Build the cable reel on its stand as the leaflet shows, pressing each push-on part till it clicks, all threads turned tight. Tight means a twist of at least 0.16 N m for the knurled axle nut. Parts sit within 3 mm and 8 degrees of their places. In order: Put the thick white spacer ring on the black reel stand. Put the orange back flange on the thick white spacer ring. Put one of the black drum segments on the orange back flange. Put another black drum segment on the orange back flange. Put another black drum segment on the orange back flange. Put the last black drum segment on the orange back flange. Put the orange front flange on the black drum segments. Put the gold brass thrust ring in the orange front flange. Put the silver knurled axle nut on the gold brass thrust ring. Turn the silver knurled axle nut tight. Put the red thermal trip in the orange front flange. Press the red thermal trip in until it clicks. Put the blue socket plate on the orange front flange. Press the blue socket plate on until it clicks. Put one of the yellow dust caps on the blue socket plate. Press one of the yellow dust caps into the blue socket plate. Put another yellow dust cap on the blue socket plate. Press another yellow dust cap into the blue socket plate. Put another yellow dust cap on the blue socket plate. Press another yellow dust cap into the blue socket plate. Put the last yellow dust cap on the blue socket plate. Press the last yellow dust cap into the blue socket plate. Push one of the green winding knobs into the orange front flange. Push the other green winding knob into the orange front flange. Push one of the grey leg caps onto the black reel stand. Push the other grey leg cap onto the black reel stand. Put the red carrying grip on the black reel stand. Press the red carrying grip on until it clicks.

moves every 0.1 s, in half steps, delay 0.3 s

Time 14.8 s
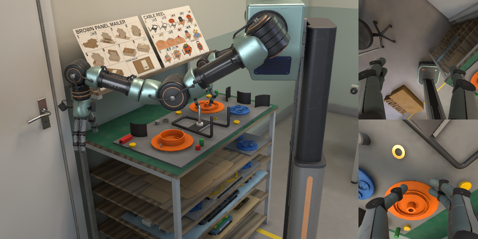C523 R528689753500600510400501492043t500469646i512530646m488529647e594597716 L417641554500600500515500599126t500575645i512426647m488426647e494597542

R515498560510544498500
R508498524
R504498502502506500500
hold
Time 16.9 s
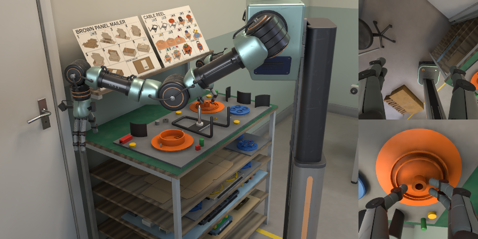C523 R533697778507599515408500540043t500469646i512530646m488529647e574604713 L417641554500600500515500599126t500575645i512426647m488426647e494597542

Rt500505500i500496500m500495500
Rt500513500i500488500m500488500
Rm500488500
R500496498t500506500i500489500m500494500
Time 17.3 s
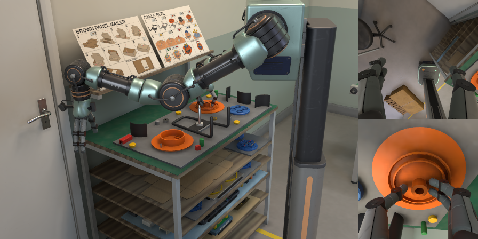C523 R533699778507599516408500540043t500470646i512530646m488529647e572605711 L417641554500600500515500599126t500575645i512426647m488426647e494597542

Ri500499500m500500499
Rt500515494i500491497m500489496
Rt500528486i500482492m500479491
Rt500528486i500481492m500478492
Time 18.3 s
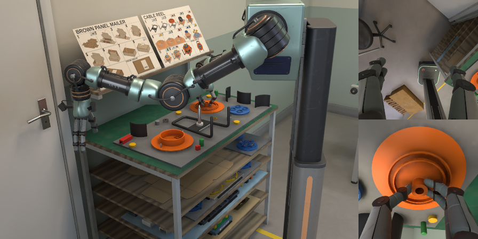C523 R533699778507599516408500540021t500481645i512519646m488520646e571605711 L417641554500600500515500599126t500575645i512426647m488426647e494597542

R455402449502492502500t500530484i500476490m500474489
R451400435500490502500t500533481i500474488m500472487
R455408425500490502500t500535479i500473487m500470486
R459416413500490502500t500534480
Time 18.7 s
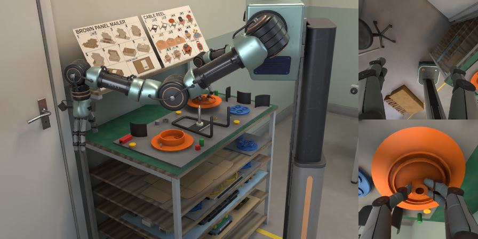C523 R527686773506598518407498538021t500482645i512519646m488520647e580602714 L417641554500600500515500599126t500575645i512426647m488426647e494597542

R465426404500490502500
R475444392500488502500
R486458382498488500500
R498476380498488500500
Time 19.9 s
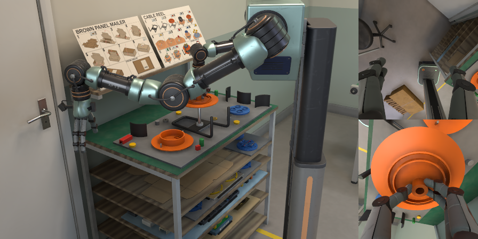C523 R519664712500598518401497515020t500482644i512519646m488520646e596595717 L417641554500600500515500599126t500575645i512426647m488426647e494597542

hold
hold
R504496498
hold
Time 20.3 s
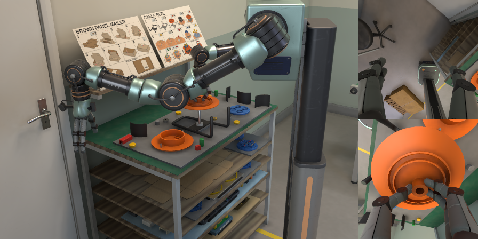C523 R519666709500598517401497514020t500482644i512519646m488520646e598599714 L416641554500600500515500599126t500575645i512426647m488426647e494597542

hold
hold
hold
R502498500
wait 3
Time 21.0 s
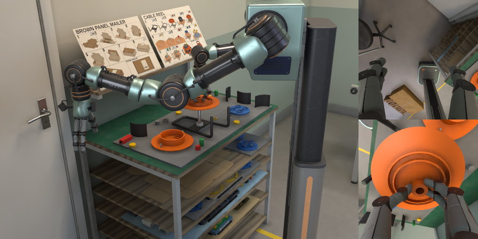C523 R519666709500599517401497514020t500482644i512519646m488520646e598599714 L417641554500600500515500599126t500575645i512426647m488426647e494597542

R504508498
R504518498500500502500
R504522498
R502520500
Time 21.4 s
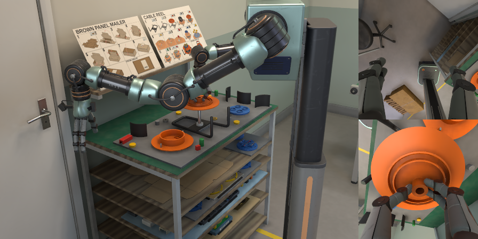C523 R519666709500599517401497514020t500482644i512519646m488520646e598599714 L417641554500600500515500599126t500575645i512426647m488426647e494597542

R502522498
R502522498t500533481i500472486
R502514498
hold
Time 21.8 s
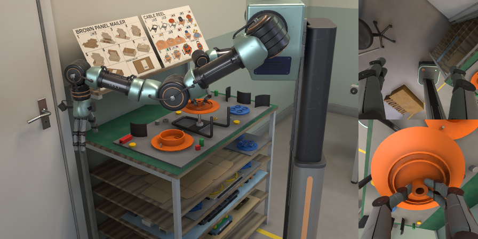C523 R520671710499599517401497514020t500482644i512519646m488520646e599603710 L417641554500600500515500599126t500575645i512426647m488426647e494597542

R502498498
hold
R504502498
R504526498
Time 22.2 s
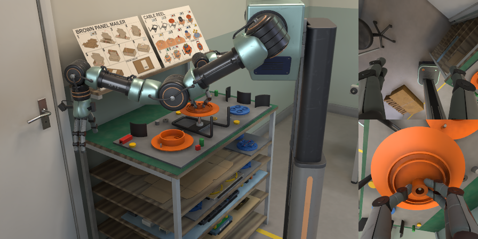C523 R519674710499599517401497514020t500482645i512519646m488520646e599607707 L417641554500600500515500599126t500575645i512426647m488426647e494597542

R502556498
R502574498
R502574498
R502556498
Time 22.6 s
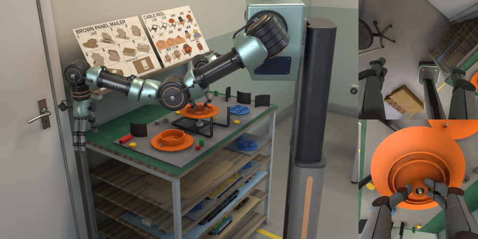C523 R520679710499599517401497514020t500482645i512519646m488520646e599609705 L417641554500600500515500599126t500575645i512426647m488426647e494597542

R502532498
R502512498
hold
R504500498
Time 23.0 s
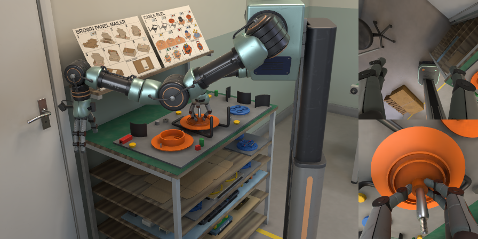C523 R520693710499599517401497514020t500482645i512519646m488520646e598619694 L417641554500600500515500599126t500575645i512426647m488426647e494597542

hold
hold
hold
hold
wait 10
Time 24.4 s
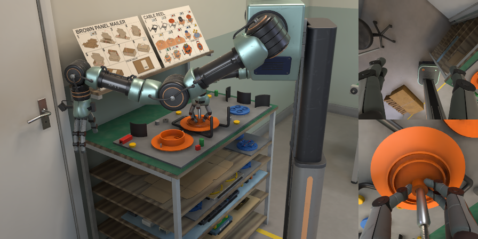C523 R520693709499599517401496514022t500481645i512520646m488520647e598620693 L417641554500600500515500599126t500575645i512426647m488426647e494597542

hold
hold
hold
hold
hold
hold
hold
hold
Rt500533482i500472486m500470485
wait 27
Rt500524489i500479491m500478491
Rt500507498i500494498m500493498
Rt500499500i500501500m500501500
Rt500498500i500502500m500502500
Rt500497500i500503500m500503500
Rt500496500i500504500m500504500
Rt500492500i500507500m500506500
hold
Ri500503500m500503500
hold
R500492498
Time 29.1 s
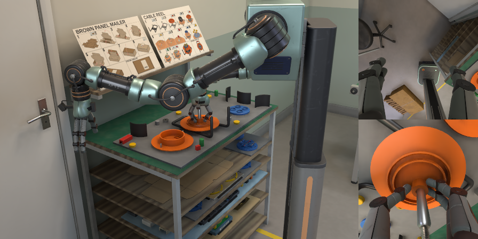C523 R520694709499599517401497514033t500476645i512525646m488525647e598620693 L417641554500600500515500599126t500575645i512426647m488426647e494597542

R498470496
R488452488498508500500
R464458466494526500500
R437472443492546502500t500504501i500496501m500495500
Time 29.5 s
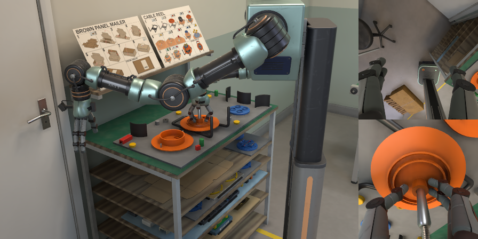C523 R520693709499599517401497514040t500471645i512528646m488528647e598620693 L417641554500600500515500599126t500575645i512426647m488426647e494597542

R419482425490560502500
R409484419490566504500t500504500i500495500m500495500
R403484421490570506500t500505500i500494500m500495500
R399484433490570508500t500511497i500492498m500492498
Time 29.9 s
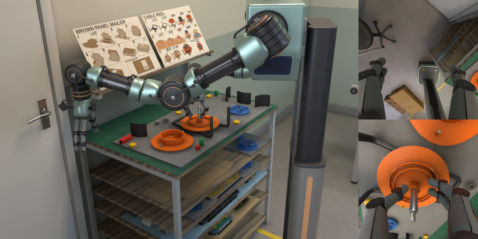C523 R513686703501599513405497532039t500472645i512527646m488527647e591623690 L417640554500600500515500599126t500575645i512426647m488426647e494597542

R393484449492572508500t500503500i500497500m500497500
R388484467492574510500t500511496i500491497m500491497
R384484485494572512500t500497501i500501501m500502501
R380484500496572512500
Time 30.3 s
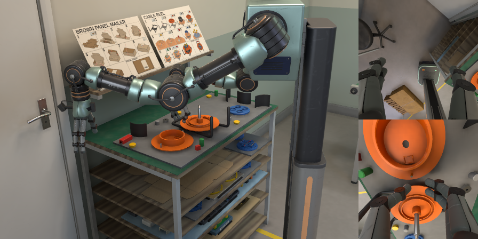C523 R492683687502600505432498573024t500479645i512520647m488520646e570631673 L416641554500600500515500599126t500575645i512426647m488426647e494597542

R382484512496568512500
R384484519498566514500
R394484519500560514500i500501500
R416486515502550510500
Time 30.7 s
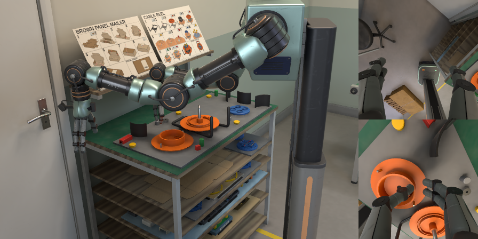C523 R467680683497600500479499598020t500481645i512518646m488518646e547626667 L416641554500600500515500599126t500575645i512426647m488426647e494598542

R454492509502528506500
hold
R504498500
R506496500500500502500
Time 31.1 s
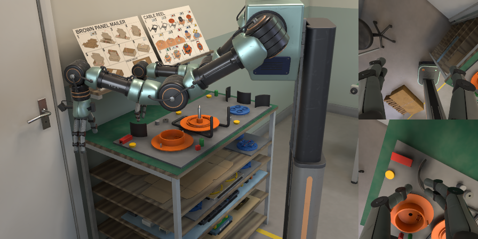C523 R444678687490599502522500598024t500479645i512520647m488520647e529615667 L416641554500600500515500599126t500575645i512426647m488426647e494598542

hold
hold
R502498498
hold
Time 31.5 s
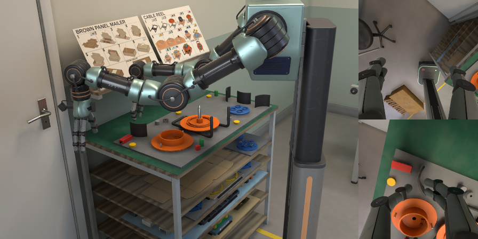C523 R442677687488599503526500597024t500479645i512520647m488520647e527613667 L417641554500600500515500599126t500575645i512426647m488426647e494598542

R502504498
R504526500500498500500
R504548500500496500500
R504552500500496500500
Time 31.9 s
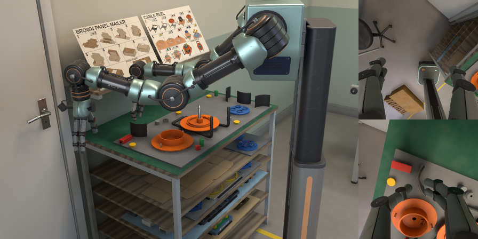C523 R442677687488599503526500597024t500479645i512520647m488520647e527614667 L416641554500600500515500599126t500575645i512426647m488426647e494598542

R502540500
R502518500
hold
R506498498
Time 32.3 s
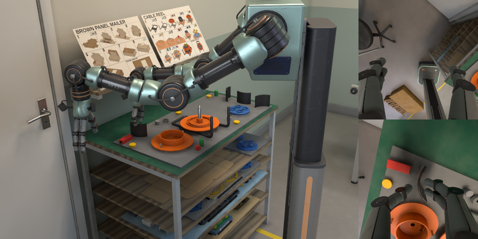C523 R442686687488599503524500597024t500479645i512520647m488520647e526612667 L417641554500600500515500599126t500575645i512426647m488426647e494598542

Rt500504500i500495500m500495500
hold
Rt500505500i500494500m500494500
Rt500504500i500494500m500494500
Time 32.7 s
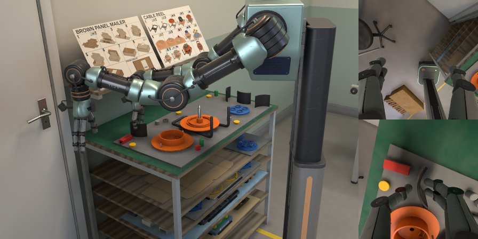C523 R442689687488599503524500597024t500479645i512520647m488520647e525611667 L416641554500600500515500599126t500575645i512426647m488426647e494598542

Rt500504500i500494500m500494500
Rt500504500i500494500m500494500
Rt500504501i500494500m500494500
Rt500504500i500494499m500494499
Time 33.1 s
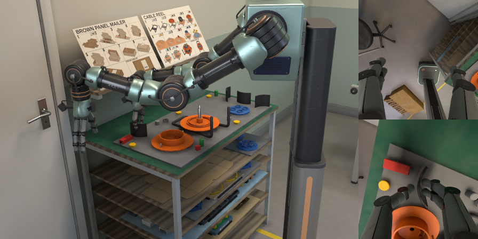C523 R442689687488599503524500597013t500484645i512514647m488514647e525612667 L416641554500600500515500599126t500575645i512426647m488426647e494598542

Rt500501499i500498499m500498499
Rt500508496i500494497m500495497
Rt500514493i500490495m500490495
Rt500517492i500488494m500488494
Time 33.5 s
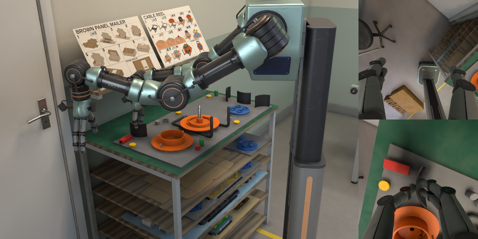C523 R442688687488599503524500597004t500487646i512508647m488508647e525612667 L416641554500600500515500599126t500575645i512426647m488426647e494598542

Ri500488494
Ri500487494m500487494
hold
hold
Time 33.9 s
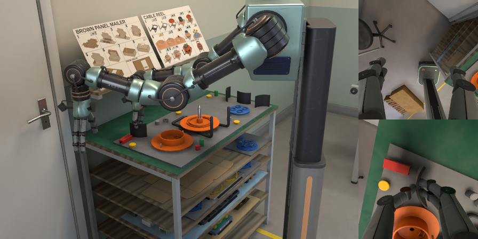C523 R442689687488599503524500597001t500489645i512507646m488507646e525612667 L416641554500600500515500599126t500575645i512426647m488426647e494598542

R512480500500502500500
R524464502500504500500
R548458505502510500500
R568458507502514500500
R584460509502516498500
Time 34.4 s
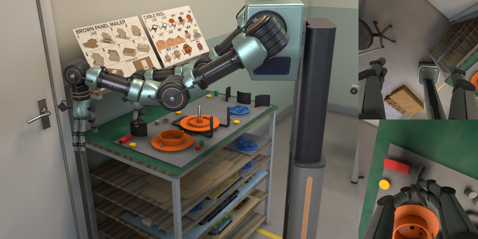C523 R443686688488599503525500597001t500489645i512507646m488507646e526612667 L416641554500600500515500599126t500575645i512426647m488426647e494598542

R596460511502518498500
R606468511502520498500
R612478513502522498500
R614488513502522498500
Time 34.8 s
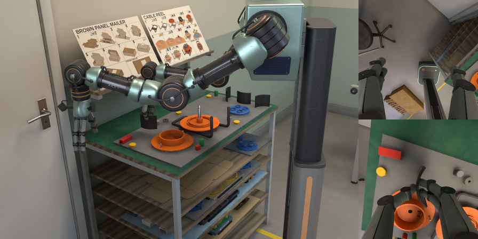C523 R458678689489599506534498594001t500489645i512507646m488507646e540622669 L417641554500600500515500599126t500575645i512426647m488426647e494598542

R614494513502522498500
R614498513502522498500
R612500513502520498500
R606502511500518498500
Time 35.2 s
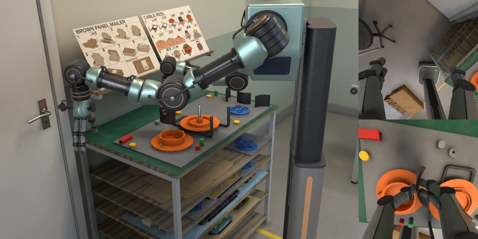C523 R481674692491599509548497587001t500489645i512507646m488507646e562629675 L416641554500600500515500599126t500575645i512426647m488426647e494598542

R580506507500514498500
R550508505500510498500
R522504500
hold
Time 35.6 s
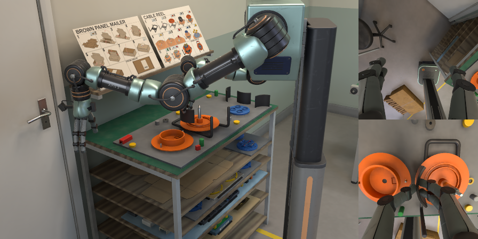C523 R504675695493599511560495580001t500489645i512507646m488507646e585626686 L417641554500600500515500599126t500575645i512426647m488426647e494597542

hold
hold
hold
R508508506500502502500
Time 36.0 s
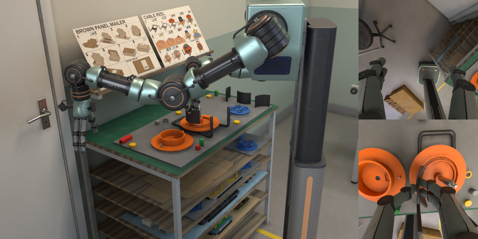C523 R508676695494599511563495578001t500489645i512507646m488507646e591624689 L416641554500600500515500599126t500575645i512426647m488426647e494597542

R512518512500504502500
R512518514
R510514510
R508514504
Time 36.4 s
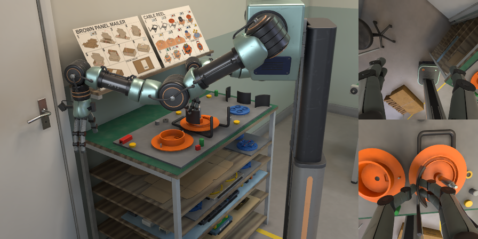C523 R508677696493599511563495577001t500489645i512507646m488507646e592623690 L417641554500600500515500599126t500575645i512426647m488426647e494597542

R504516500
R502510498
R502502498500500502500
hold
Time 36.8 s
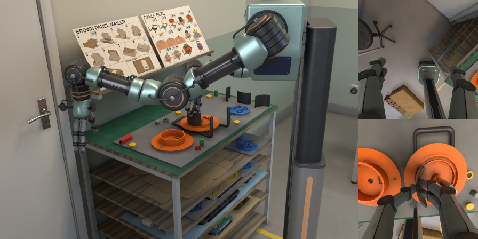C523 R510681698493599511564495577001t500489645i512507646m488507646e594622691 L417641554500600500515500599126t500575645i512426647m488426647e494597542

R502498500
hold
hold
hold
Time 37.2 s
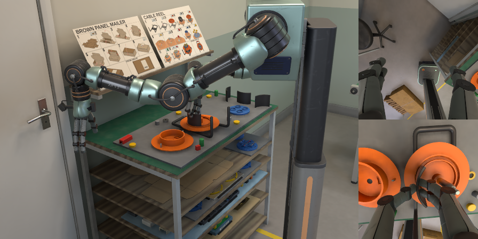C523 R510682698493599511564496577001t500489645i512507646m488507646e594622690 L417641554500600500515500599126t500575645i512426647m488426647e494597542

R500498500
hold
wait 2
Rt500508497i500494498m500494498
Rt500501500i500499500m500499500
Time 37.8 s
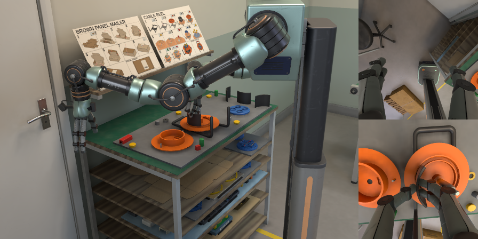C523 R510682698493599511564496577001t500489645i512507646m488507646e594622690 L417641554500600500515500599126t500575645i512426647m488426647e494597542

Rt500498500i500501500m500501500
Rt500497500i500503500m500503500
Rt500497499i500504499m500504499
Rt500494500i500508500m500508500
Rt500496500i500507500
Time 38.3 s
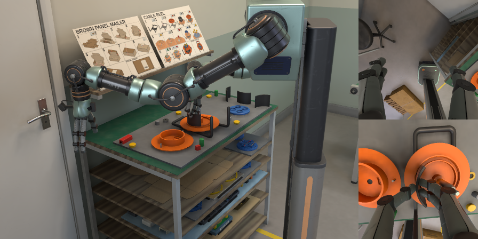C523 R510682698493599511564496577004t500487646i512508647m488508647e594622690 L417641554500600500515500599126t500575645i512426647m488426647e494597542

hold
hold
hold
R504488498
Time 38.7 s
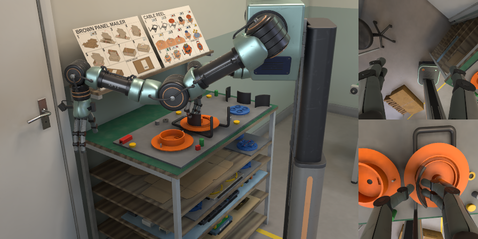C523 R510682698493599511564496577015t500482645i512515647m488515646e594622690 L417641554500600500515500599126t500575645i512426647m488426647e494597542

R508470494
R520460486
R542460473
R556464463
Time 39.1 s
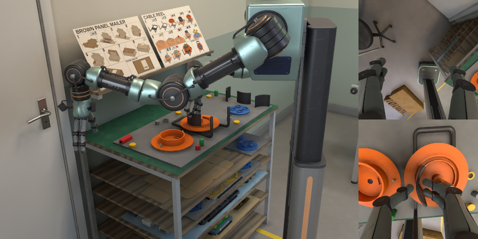C523 R510681698493599511564496577018t500482645i512517647m488517647e594622691 L417641554500600500515500599126t500575645i512426647m488426647e494597542

R557468461
R540476471
R520488484
hold
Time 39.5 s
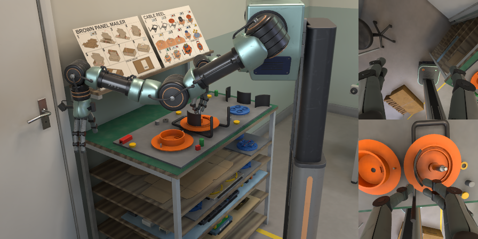C523 R518673693493599512564496577018t500482645i512517647m488517647e601617696 L417641554500600500515500599126t500575645i512426647m488426647e494597542

hold
hold
B499498500
B495495502
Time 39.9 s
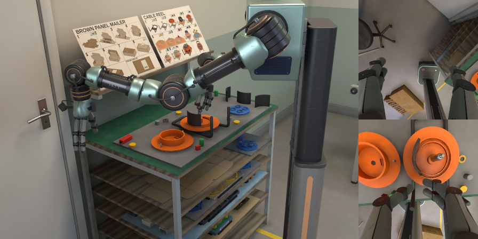C523 R522671690493599511564496577018t500482645i512517647m488517647e605614698 L417641554500600500515500599126t500575645i512426647m488426647e494597542

R504498500 B490489505
R506498502 B485483508
B480476511
B475471513
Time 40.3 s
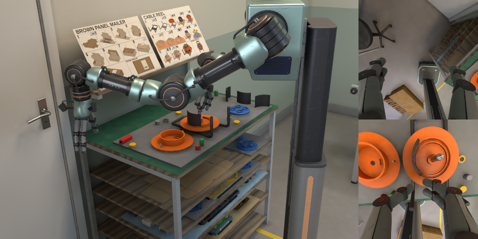C523 R522671690493599511564496577018t500482645i512517647m488517647e605614699 L418641554500600500514500599126t500575645i512426647m488426647e495597543

B470465516
B467461518
B464457520
B461454521
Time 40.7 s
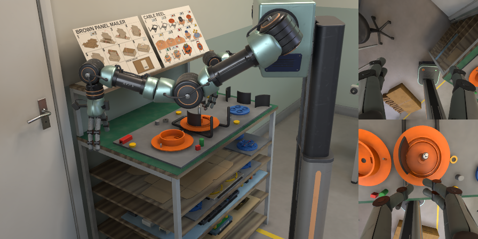C523 R530671697493599511561496579018t500482645i512517647m488517647e611613707 L429641557500600500511500599126t500575645i512426647m488426647e506598548

B458450523
B457448524
B455446524
B452443525
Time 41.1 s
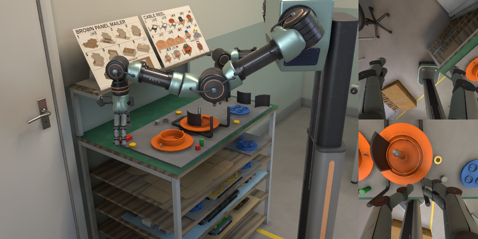C523 R542671710492599511556496583018t500482645i512517647m488517647e622613724 L450641564500600500505500600126t500575645i512426647m488426647e525597559

B452443526
B453444526
B453443526
B455446525
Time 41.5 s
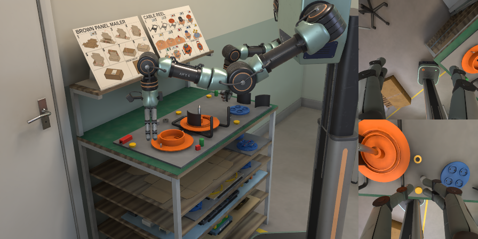C523 R555671727491599510550496586018t500482645i512517647m488517647e634613746 L474641575500600500498500600126t500575645i512426647m488426647e549597574

B456447524
B458450523
B460454521
B464459519
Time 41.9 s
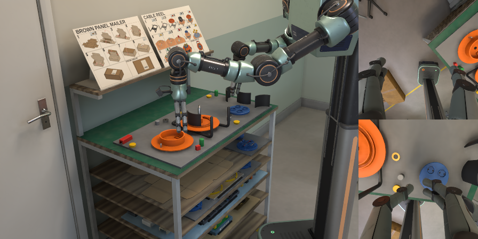C523 R567671745490599509543496590018t500482645i512517647m488517647e644614770 L498640587500600500490500600126t500575645i512426647m488426647e573597592

B468463517
B472466515
B476472513
B481478511
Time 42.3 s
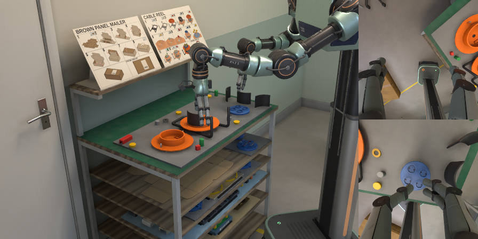C523 R577671760490599508538496592018t500482645i512517647m488517647e652614790 L517640599500600500484500599126t500575645i512426647m488426647e592597608

B486484508
B491490504
hold
hold
